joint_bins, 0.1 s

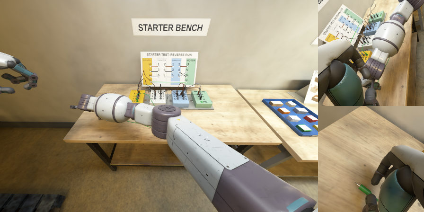R joints 86 -18 -86 55 30 -75 81, 726 419 20, -1 6 -100, 100 -1 -1, 11, tips 25 36 133, 26 80 135, 8 54 93. L joints 88 95 -49 109 121 -78 -38, 503 503 398, 0 1 -100, -57 82 1, 12, tips 24 -35 133, 26 -80 135, 9 -54 92. Torso joints 507. Base. Head 0 43. Camera 180 1 623, 73 0 -68, 0 -100 0

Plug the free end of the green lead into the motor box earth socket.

127 127 128 125 127 130 128 24 128 128 128 128 128 128 128 128 128 128 128 128 128 128 128 128 25 128 128 128 128 128 128 128 128 128 128 128 128 128 128 128
